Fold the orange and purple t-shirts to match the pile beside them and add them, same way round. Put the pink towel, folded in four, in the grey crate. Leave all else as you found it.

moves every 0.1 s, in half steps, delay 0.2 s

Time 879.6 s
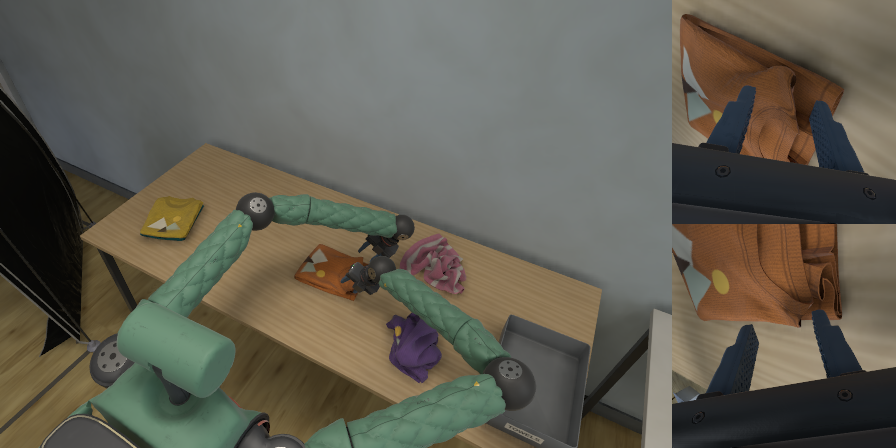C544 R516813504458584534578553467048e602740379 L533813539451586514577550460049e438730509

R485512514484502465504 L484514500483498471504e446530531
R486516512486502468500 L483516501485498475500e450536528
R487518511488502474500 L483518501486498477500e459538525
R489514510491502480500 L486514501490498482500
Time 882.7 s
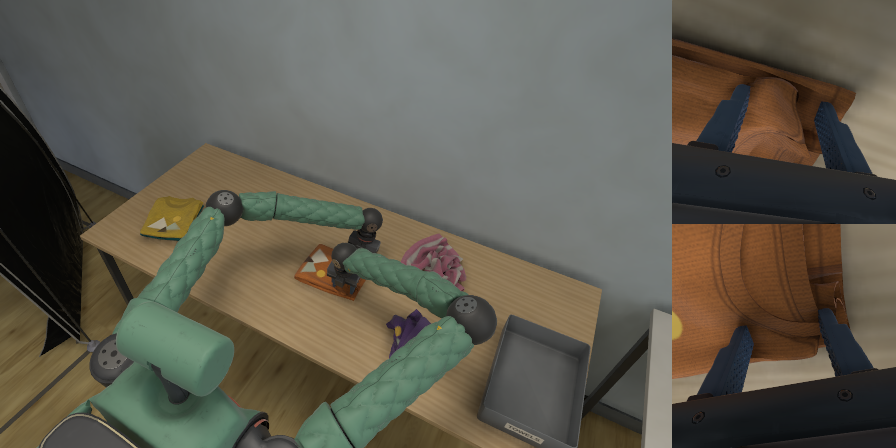C544 R512825509500599516590507458058e584723407 L527825539485599492589510456058e413740523

R497506501 L497506498
R498506499 L497506498
hold
R497504501500500500494 L497504498500500500494
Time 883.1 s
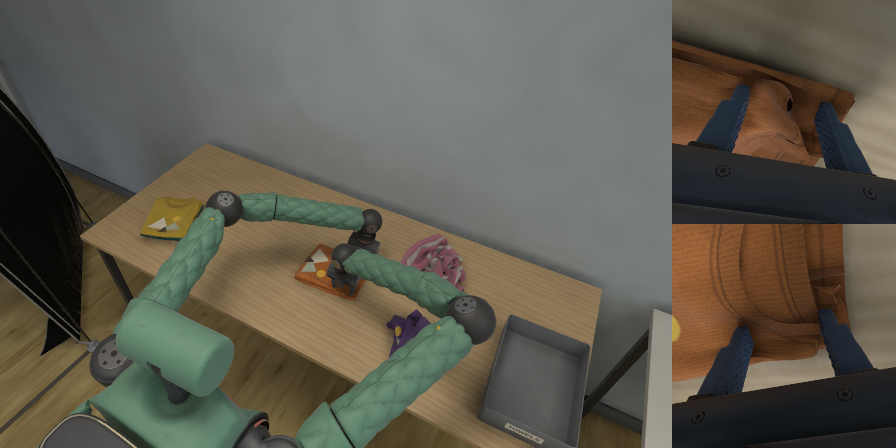C544 R512826510500599516590507458058e584724408 L527826539485599492589510456058e413741523

L496504500
R495502501499500502490 L493504500502500501490
R493504503 L492504502
R492502502502500501490 L492502502499500502492
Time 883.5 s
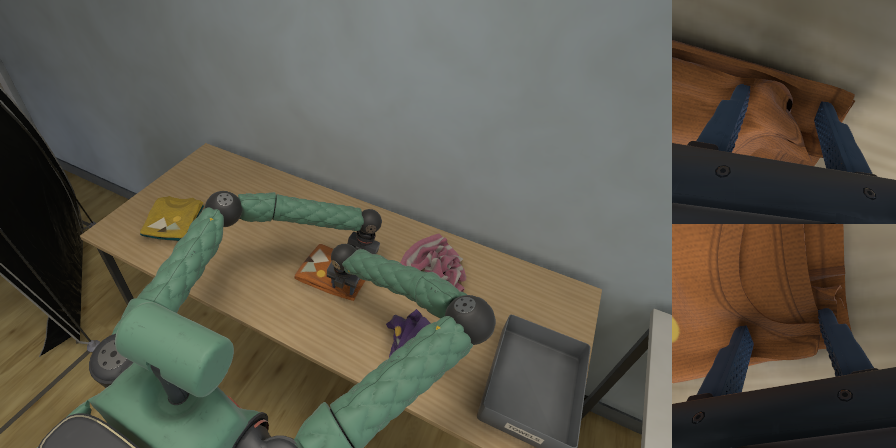C544 R512826510500599516590506458054e584724408 L526826539486599492590509456057e412741523

R492502502502500501490 L492502502499500502500
R492502502500500500495 L491502499500500500493
L490502501
R492504502500500500492 L492502502500500500494
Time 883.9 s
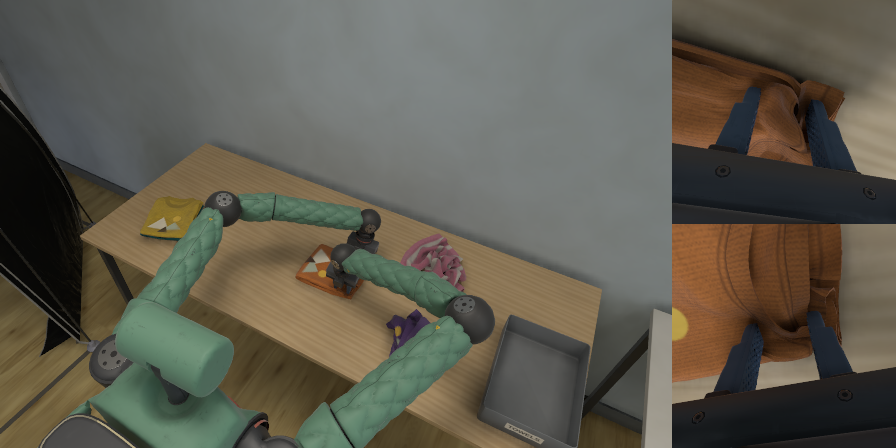C544 R511826510500599516590507458040e583725409 L526826539486599492589509456041e412741523

R492502502 L492502502
R492502502500500500492 L493502500501500503493
R492504502 L492504502
R493502500500500500493 L493504500500500500493
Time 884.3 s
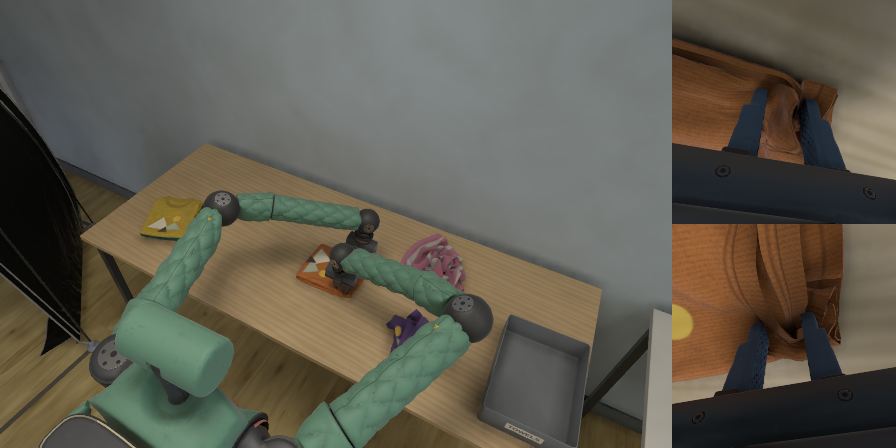C544 R510826511500599516590507458030e583725410 L525826540486599492589509456029e410741524

R493502500 L492502502
R492504502500500500492 L492504502500498500490
L492504502
R493504500500500500493 L492504502500500500493
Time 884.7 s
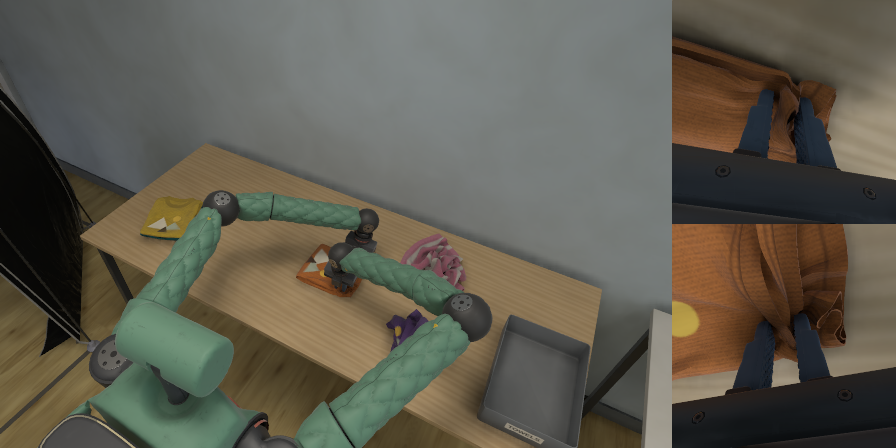C544 R509826511500599516590507458019e582725410 L524826540485599492589510456019e410741524

R493502500 L492502502
R492504502500500500495 L492504502500500500494
R492504502500500500495 L492504502500500500494
R492502502 L492502502500500500495
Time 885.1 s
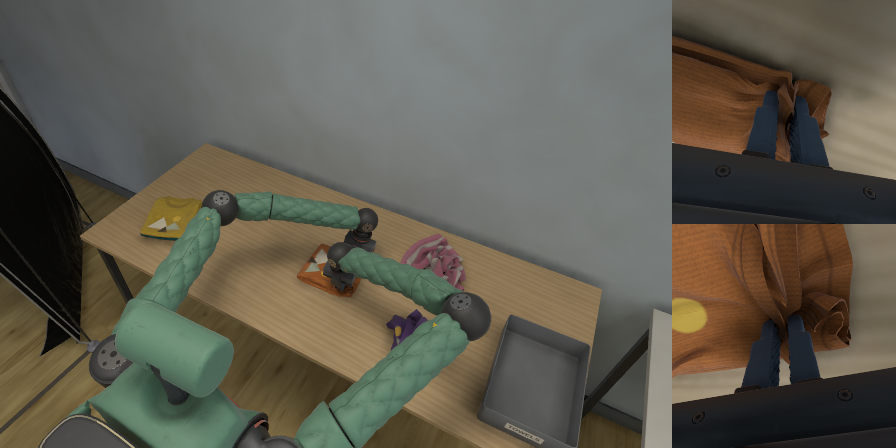C544 R509826511500599516590507458010e582725411 L523826540485599492589510457012e409741524

hold
hold
hold
L496504500
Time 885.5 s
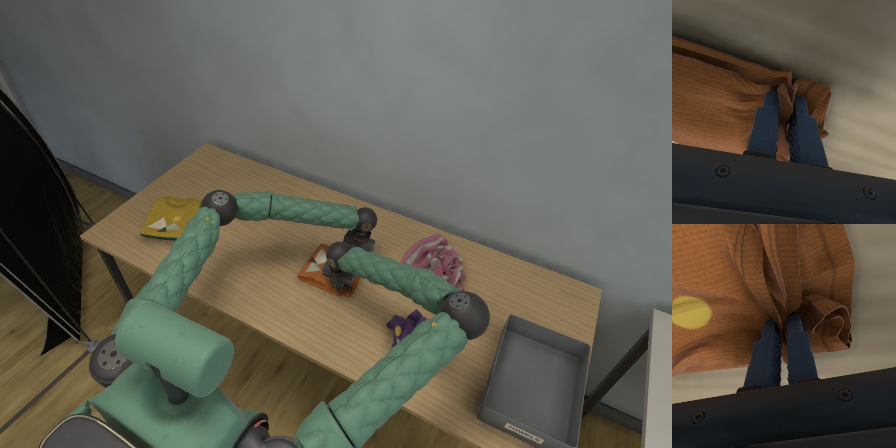C544 R508826512500599516590507458008e581725412 L522826541485599492590510457011e408741524

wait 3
R497496498 L496498500
R496490500 L496490500499500497500
R496480500498500499500 L496482500
R493472500 L494474499499500497500
R493466500498500496500 L494466499498500496500
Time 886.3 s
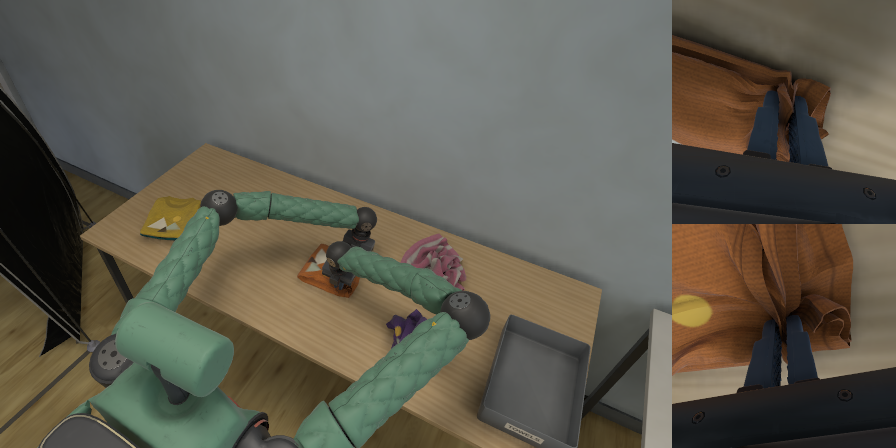C544 R508826512500599516590507458007e581724411 L522826541486599492590509457011e408741524

R492464498499502495500 L493464500497500493500
R490464501499502495500 L491464504e496496500
R489466503498500496500 L489466503498500496500
R491470504496500495500 L491468504498500496500
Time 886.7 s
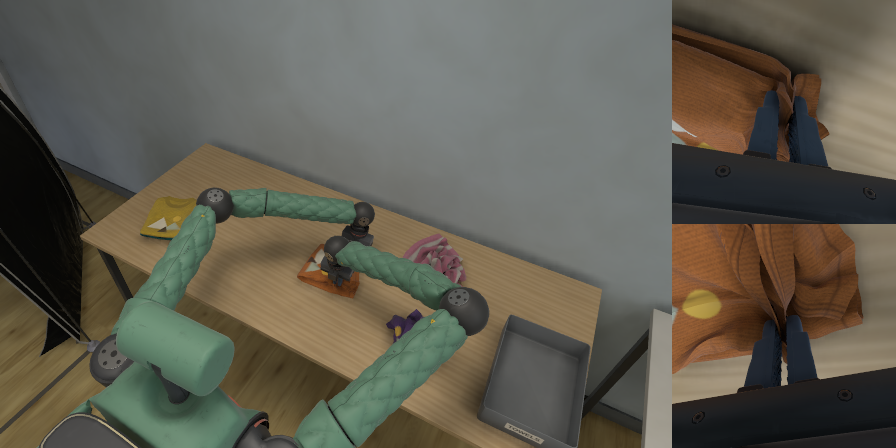C544 R507820512502599515590504457007e580721412 L521820541489599491590506457011e404739525

R491476504 L491476504498500496500
R491480504498500496500 L492480502498500496500
R493484500 L493484500
R496490500499500497500 L496490500
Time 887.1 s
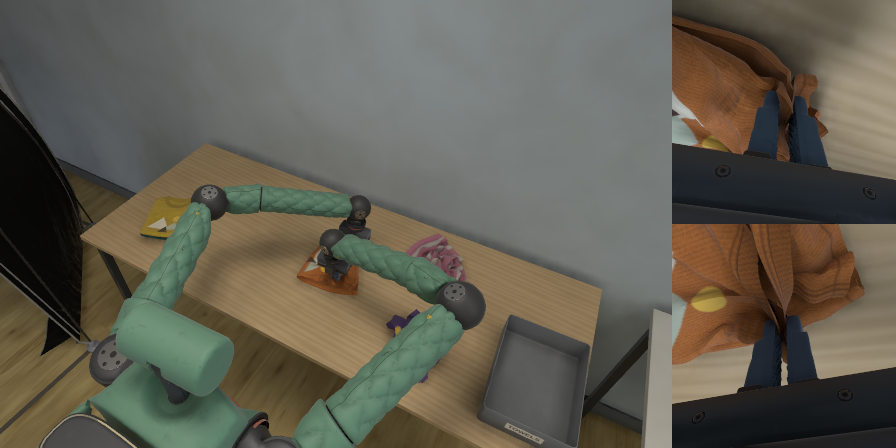C544 R505814513505599513590501457007e577717413 L519814542491599489590503457011e401737525

hold
hold
hold
hold
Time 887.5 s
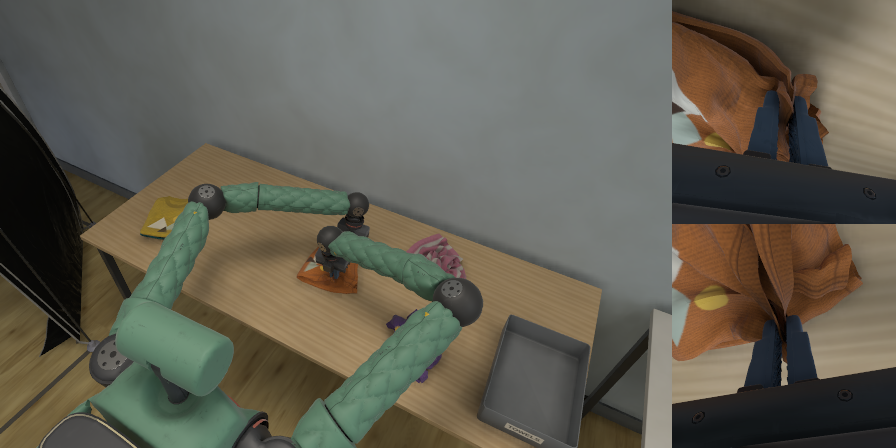C544 R504812514507599512590499457007e576716414 L518812543493599488590502457011e399736526

hold
R499496497 L499496497
L500496496
hold
R499498497
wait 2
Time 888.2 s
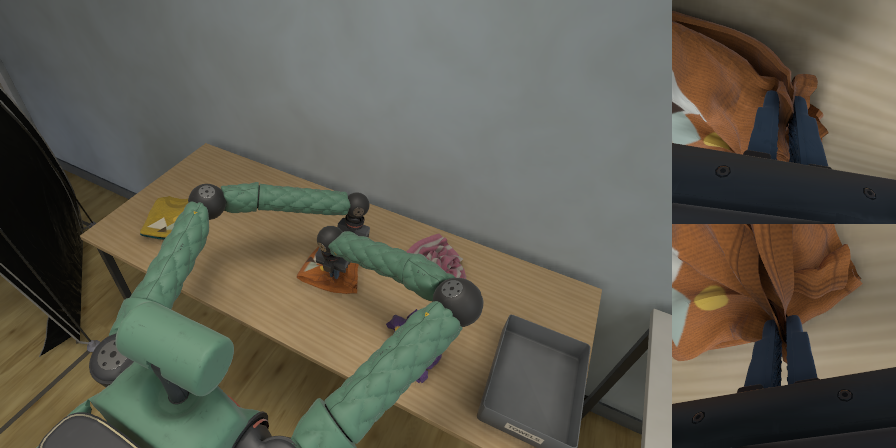C544 R504812514507599512590499457007e576716414 L519812542492599488590502457011e399736526

R502504497502500501500 L501504498
R506510494 L505510496
R510520495502500504500e509524501 L509518494502498504500
R510524495503500507500 L510522495
R511530493503500507500 L511528493504500505500e539520493
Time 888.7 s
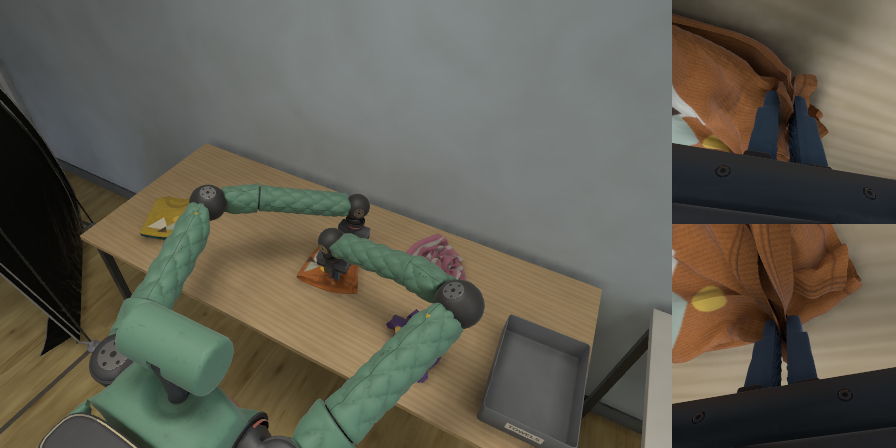C544 R505814513506599513590500457007e577717414 L519814542492599488590502457011e400737526

R511532490504500505500 L511532493504500505500e542522493
R507530492504500505500 L510530492504500505500e542522493
R506522494504500505500 L505526496502500504500
R502514497 L502518497502502504500
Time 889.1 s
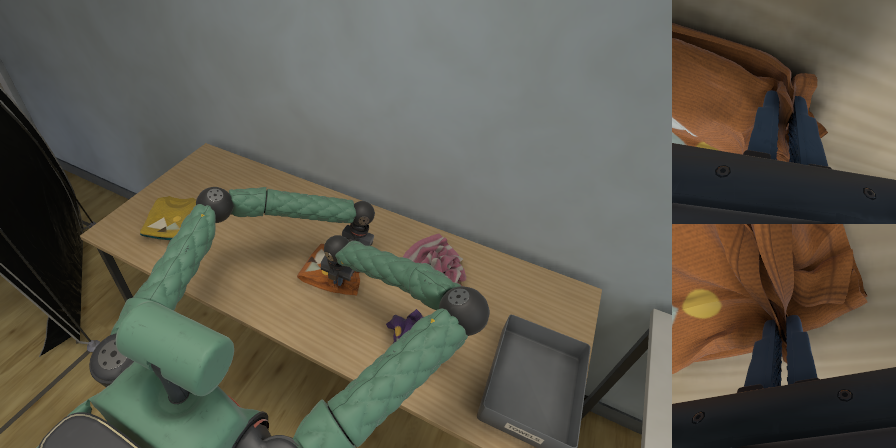C544 R507821512502599515590505457007e580721411 L522821541488599491590506457011e405739525

R500512496501500503500 L500514496
R498506499 L500506496502500501500
L498502499
L498500499
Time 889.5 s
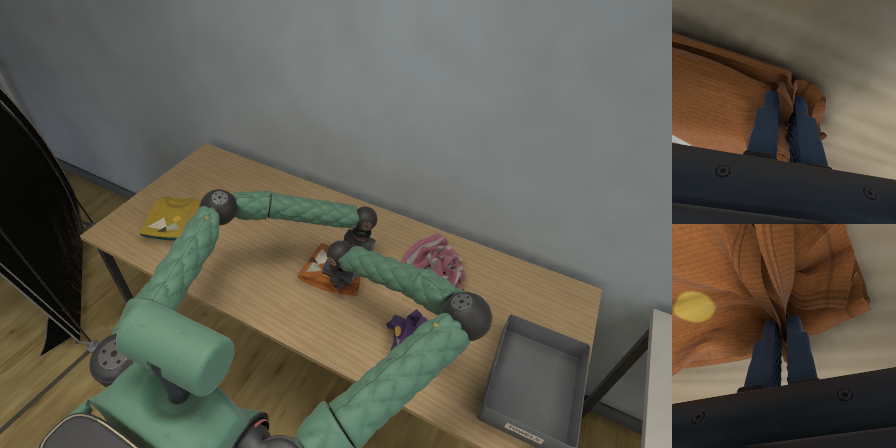C544 R508825511499599516590508457007e582724410 L523825541486599492590509457011e408740524

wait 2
R501498498502500501506
R505496496502500501529
R509494494502500501500
R510492492502500504540
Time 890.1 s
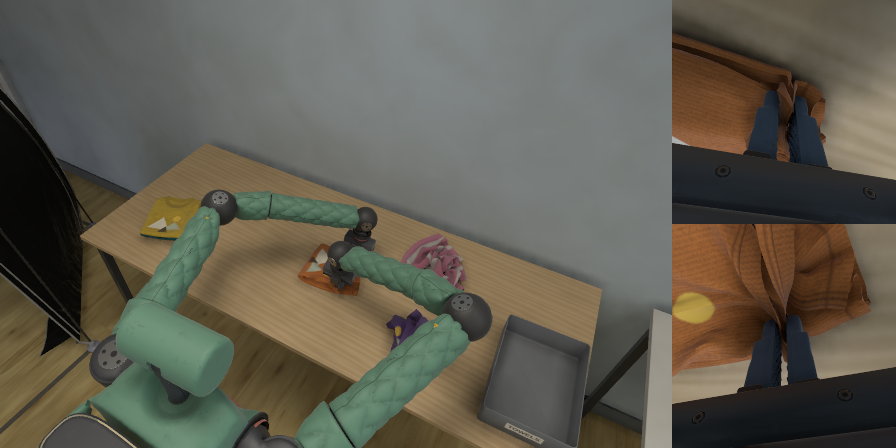C544 R508825512499599517590508457007e583724410 L523825541486599492590509457011e408741524

R513488489502500504533
R516486489502500504528
R515486490502498504500
R512488491502498504507
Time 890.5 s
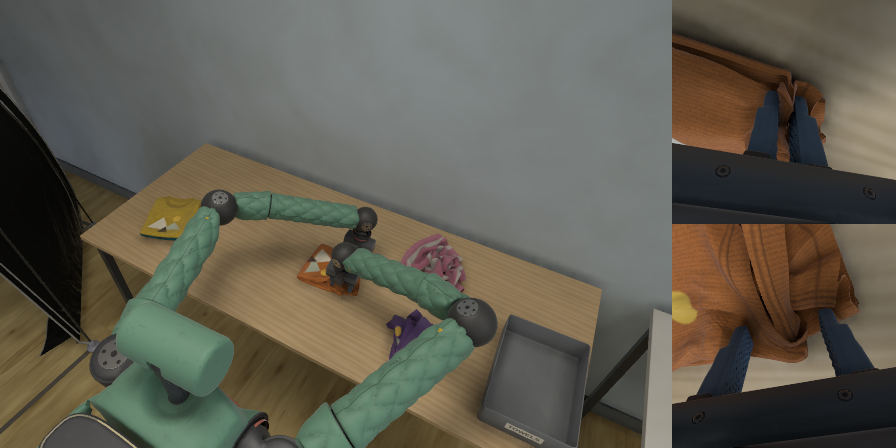C544 R511824510497598518590511457063e585725406 L523825541486599492590509457011e408741524

R510490492502500504500
R506490494
hold
hold
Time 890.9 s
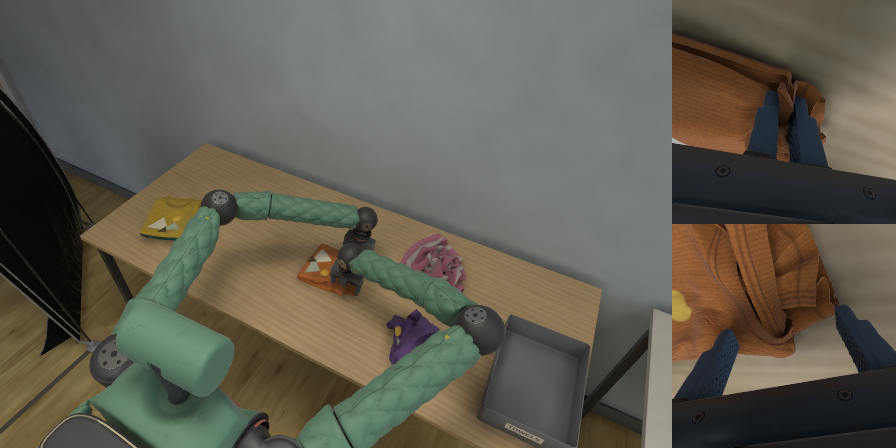C544 R514822508494598520590514458084e588726401 L523825541486599492590509457011e408741524

hold
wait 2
R502498501498494499504
R507500504495488497509
R509504505493484496500
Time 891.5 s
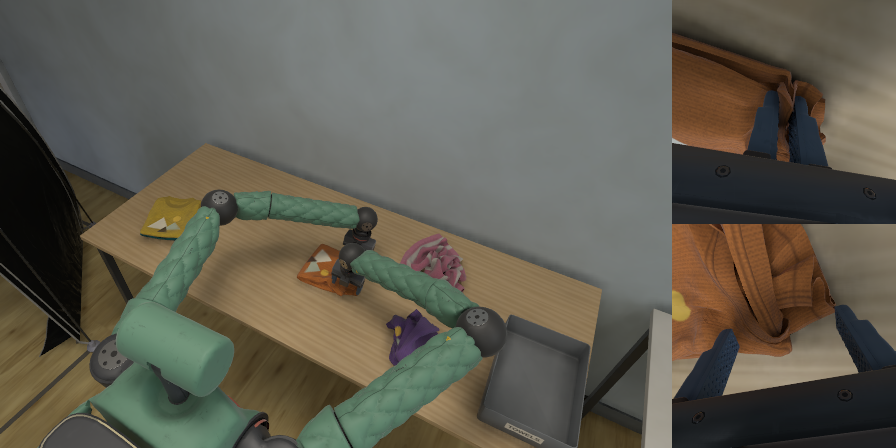C544 R514821508494598520590514458084e589726401 L523825541486599492590509457011e408741524

R507508504491484495500
R505512503493490496500e488510523
R500514500497496498500
R498510499499498497500
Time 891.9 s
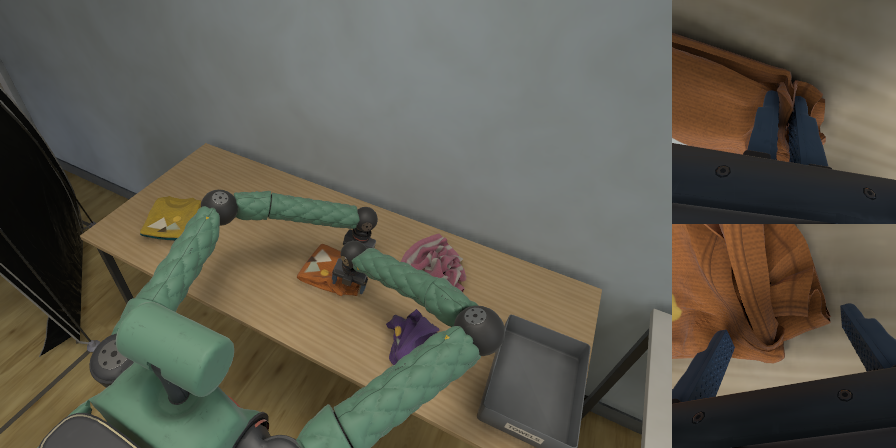C544 R516822509494599515594510467093e588727403 L523825541486599492590509457011e408741524

R498508499
hold
R498500499
hold
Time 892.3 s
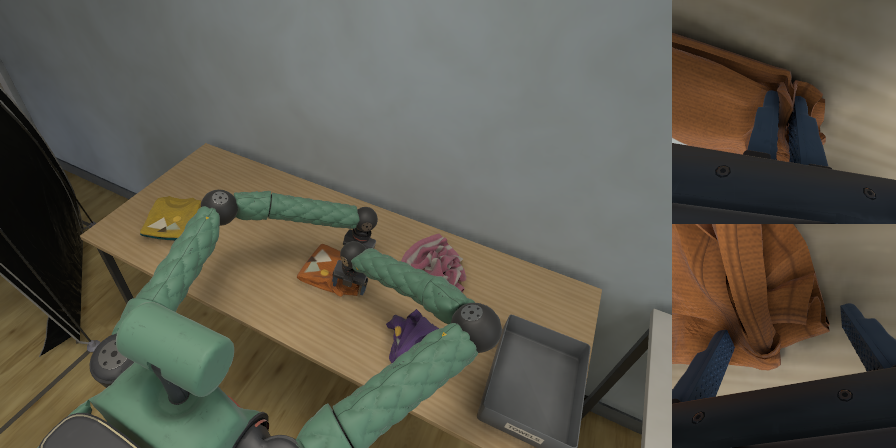C544 R517825509495599513595508469093e587727404 L523825541486599492590509457011e408741524

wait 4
R498500499
R498502499
R497504501
R497504501
R497504501
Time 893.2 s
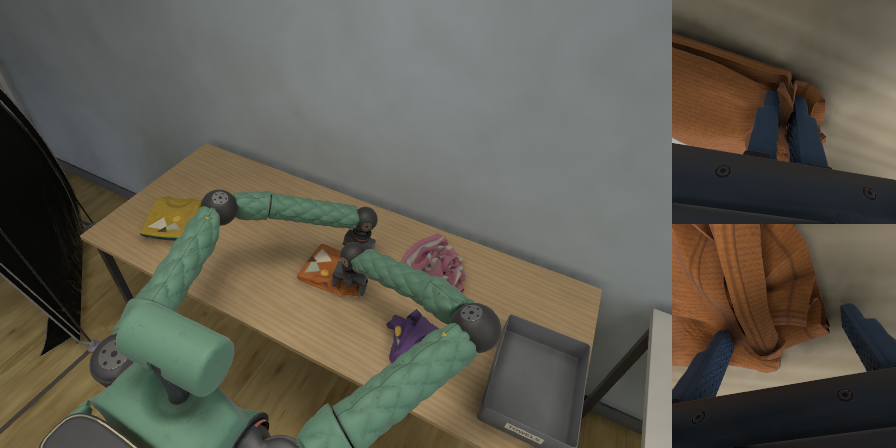C544 R517826509495599513595508469093e587727404 L523825541486599492590509457011e408741524

R498504499
R498506499
R498506499500500500494
R496504500
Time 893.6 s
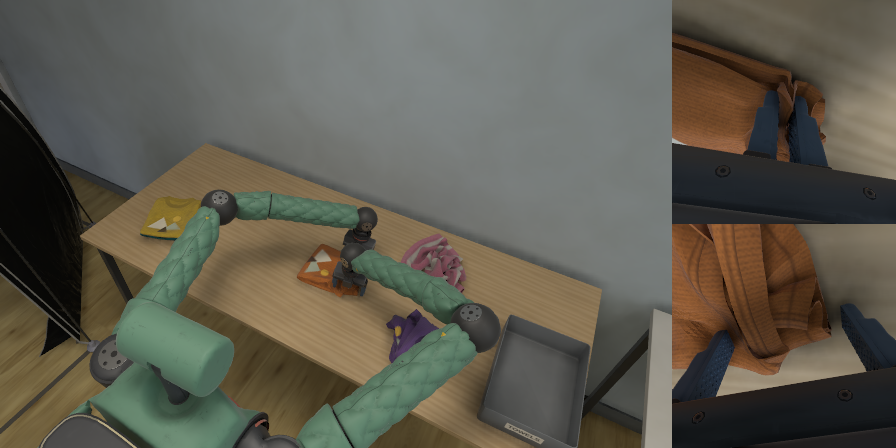C544 R517827510495599513595509469093e587728405 L523825541486599492590509457011e408741524

R493504500499500502488
R492504502
R492504502501500503493
R490504501
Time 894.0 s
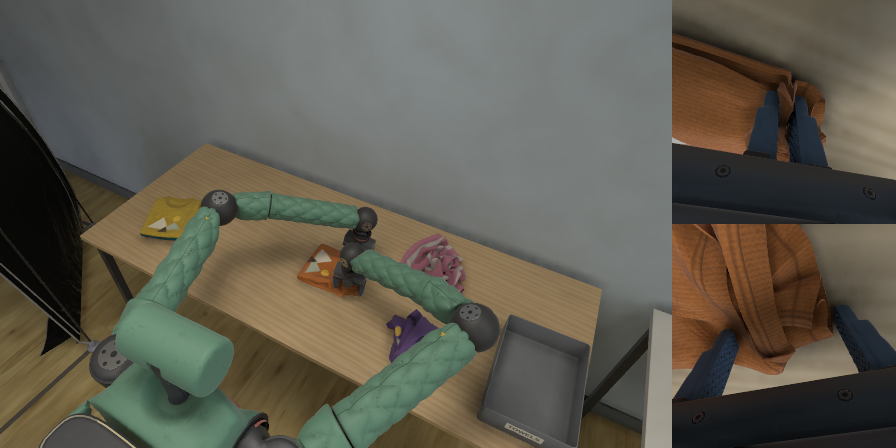C544 R516827510495599513595508469082e587728405 L523825541486599492590509457011e408741524

R490502501501500503493
R489504503
R492504502502500501494
R490502501503500502500
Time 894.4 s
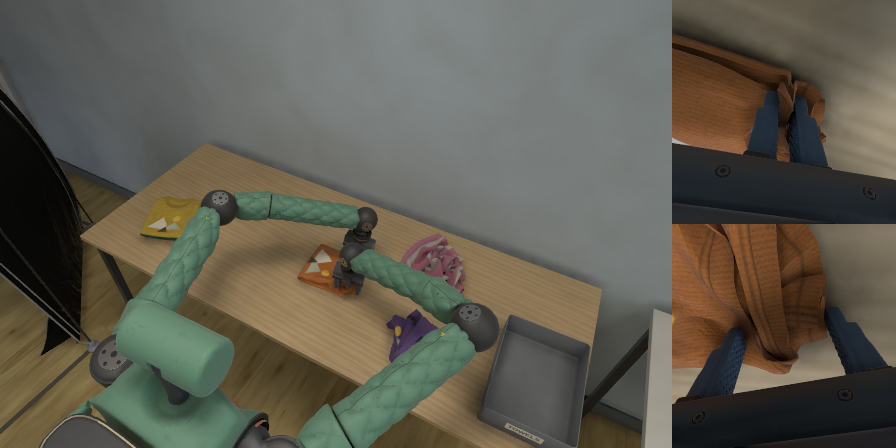C544 R515827510494599513595510469069e586729406 L523825541486599492590509457011e408741524

R490502501502500504493
R490504501
R490504501501498503494
R489504503
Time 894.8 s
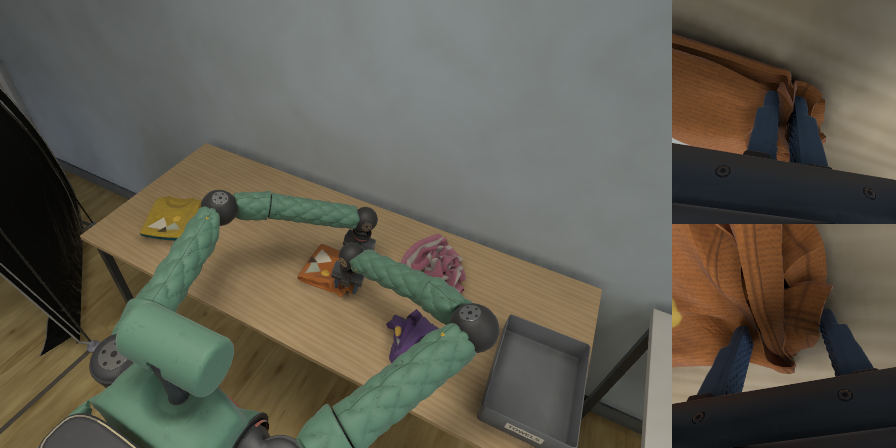C544 R514827511492599514594512469058e587729406 L523825541486599492590509457011e408741524

R490502501501500503492
R489502503502500504500
R490502501502500504494
R490502501502500504500
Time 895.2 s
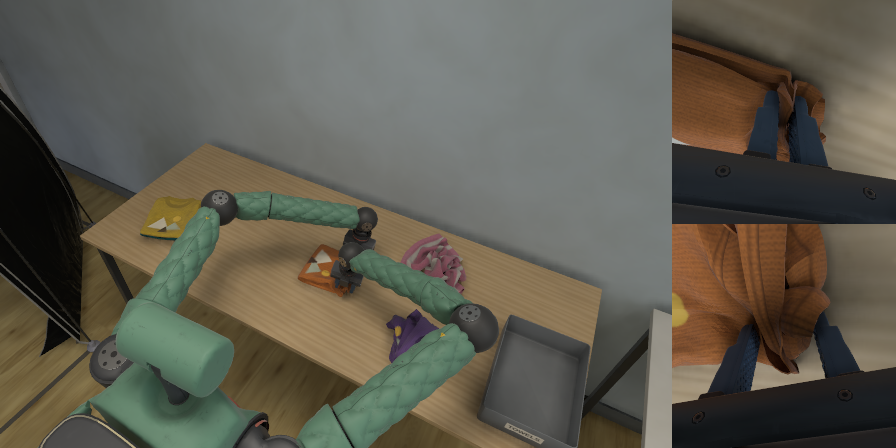C544 R513827511491599514594513469046e587730406 L523825541486599492590509457011e408741524

R490502501501500505494
R490504501501498505500
R493502500501498505494
R492504502503500507500
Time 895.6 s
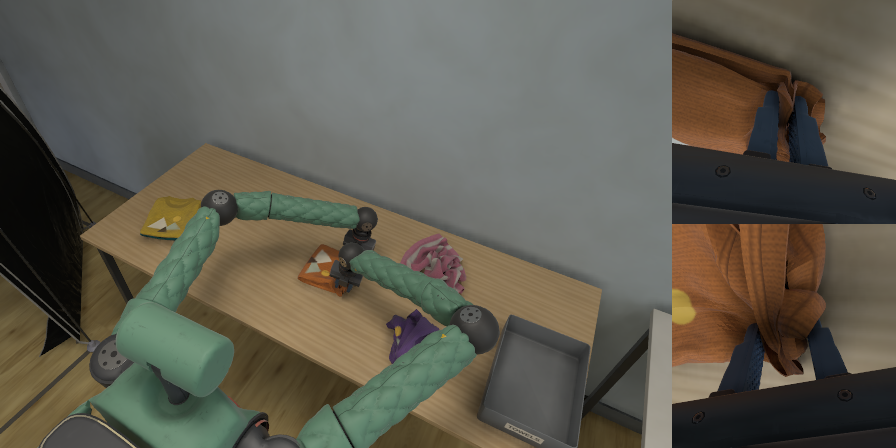C544 R511827512488598515594517469035e587731406 L523825541486599492590509457011e408741524

R492504502503500507493
R490504501503500507500
R490502501503500507493
R490504501
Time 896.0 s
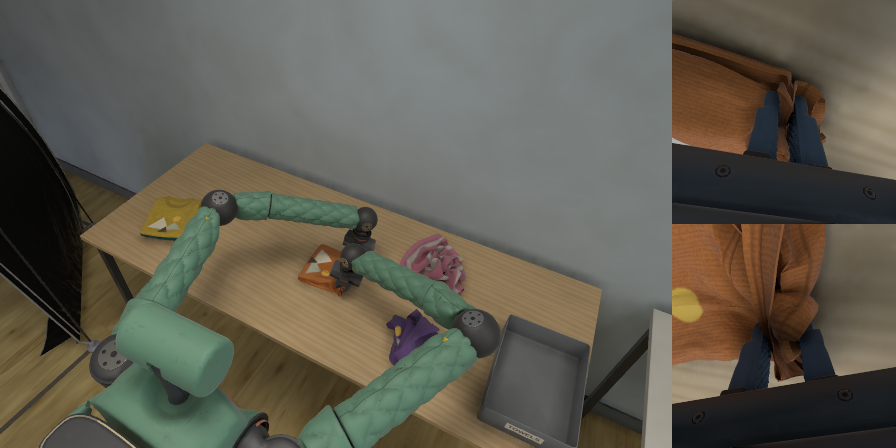C544 R510827512483597517593521470024e588733404 L523825541486599492590509457011e408741524

R490502501500500500492
R490502501
R490504501500500500493
R491504499
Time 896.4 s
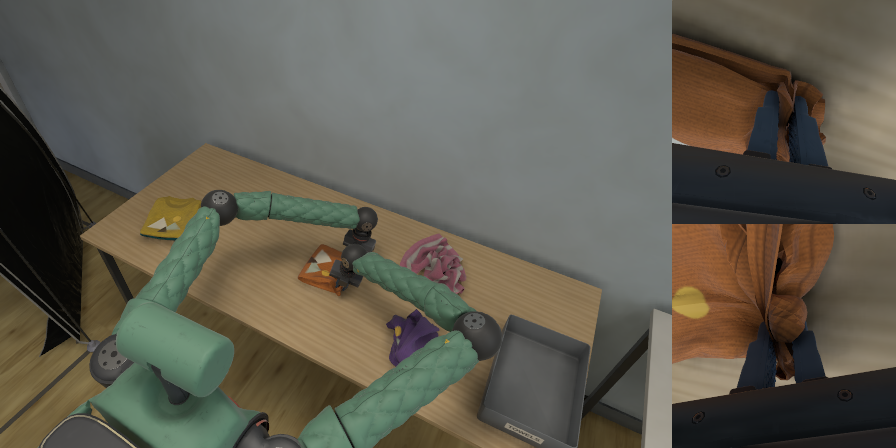C544 R509827513480596518592524470014e589735404 L523825541486599492590509457011e408741524

R493504500500500500494
R494504499500500500494
R494504499500500500494
hold
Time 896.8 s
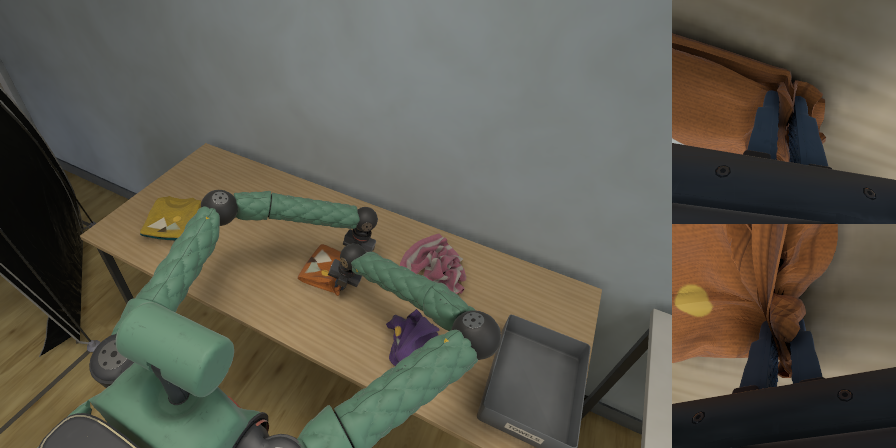C544 R508827513480596518592525470012e589735404 L523825541486599492590509457011e408741524

hold
hold
hold
R496506500
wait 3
R496500500497500493500 L498496499
R496494500497502489500 L496492500
R493486500496506484500 L493486500
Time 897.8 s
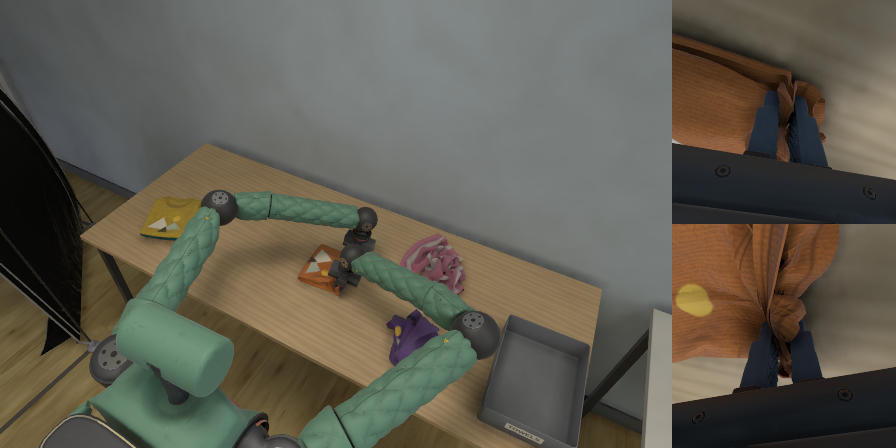C544 R508827513480596518592525470012e589735404 L523825541486599492590509457011e408741524

R490474501495508481500 L492478502501502498500
R484458504495506478500 L486466503
R480448506495504478500 L479454508501500498500e493486500
R470440510495504481500 L471446513498500496500
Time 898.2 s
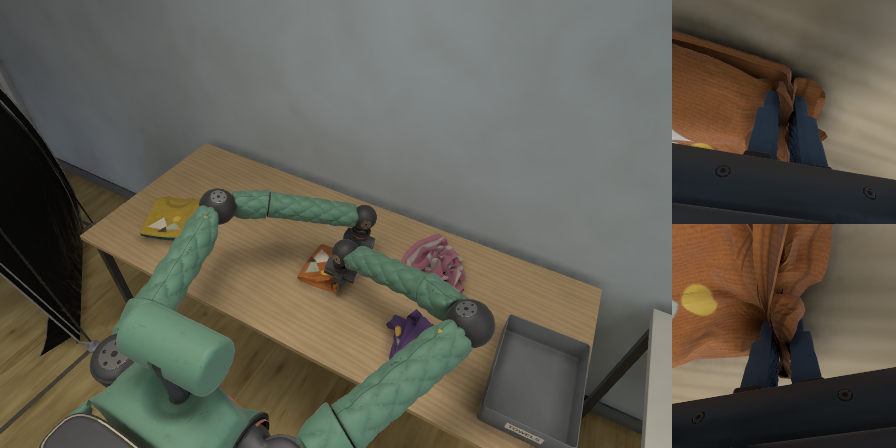C544 R507824513492598516593513466011e585729409 L522822541486599493590509456011e407740524

R467440513497502486500 L467442515494500494500
R463444515497500489500 L466444514492498493500
R464446513497500493500e459472533 L466442517495498492500e466494505
R465442512498502496500e465474528 L467440515497500493500e472488504
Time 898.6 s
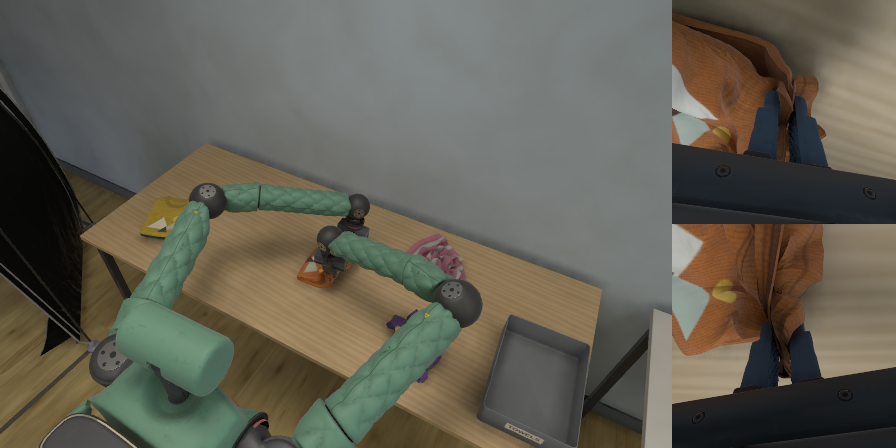C544 R501812516504599513593501464011e576718415 L516812544490599490590505456011e400735525

R468438511499500497500 L468438511498500496500e476488502
R469438509 L469438509e486488501
R470438507 L473436507e489486498
R471436506500498500500 L474434505500498500500e492482498
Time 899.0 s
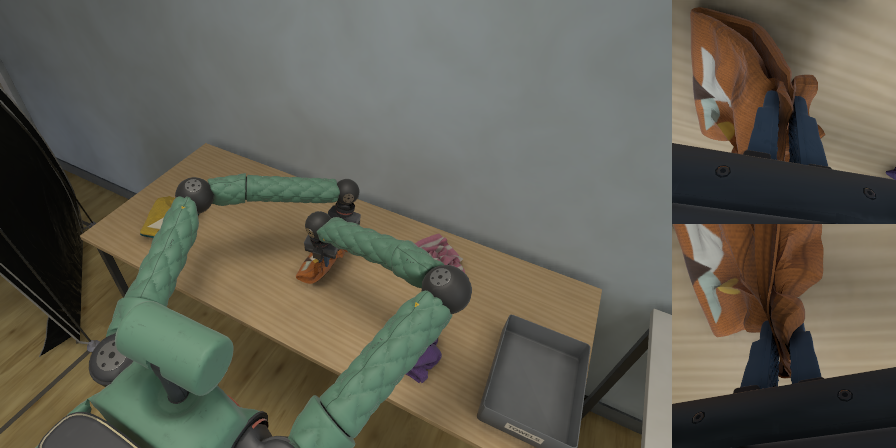C544 R494800519507599512593498464011e569710419 L509800547494599488590500457011e390730526

R475434503 L472436504500496500500e489484498
R479436496500494500500 L469436500499494502500e488484497
R483440490500492500500 L468440499499492502500e483486497
R490448485500484500500 L467448496500484500500e480486498
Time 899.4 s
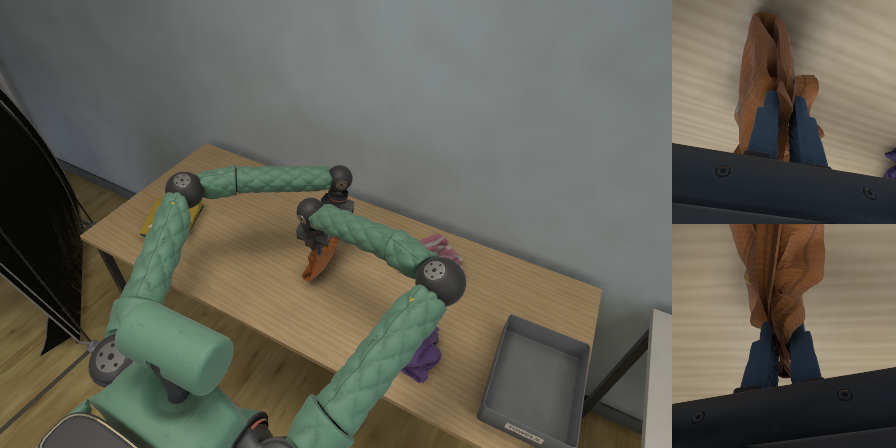C544 R488787521507599512594498465011e565704420 L503787549494599488591500459011e384724526

R497456482500476500500 L467456492500478500500
R502466478500472500500 L470464489500474500500
R504474479500474500500 L475472487500472500500
R505476480500474500500 L478478487500472500500
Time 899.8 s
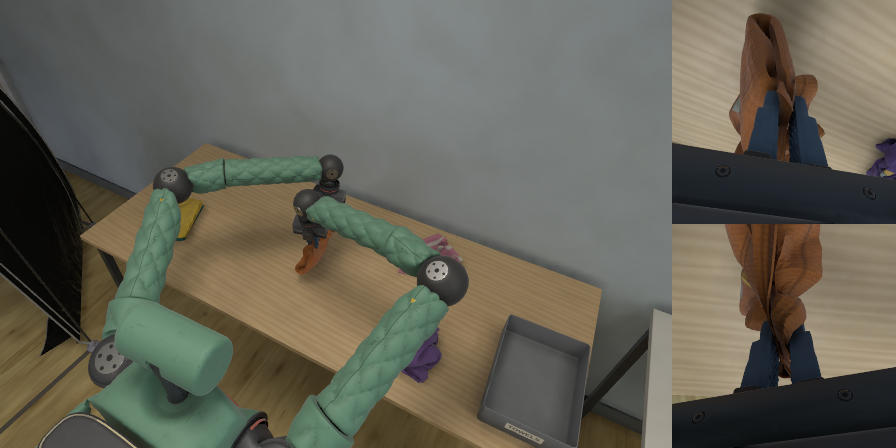C544 R486777518505599512598498478011e565700417 L496777548496599487596500470011e376719525

R504480479500472500500 L479482485500472500500e485494498
R505484477500472500500 L481482481499472502500
R507486476500472500500 L481484477499472502500
R507486476500472500500 L482486475500472500500
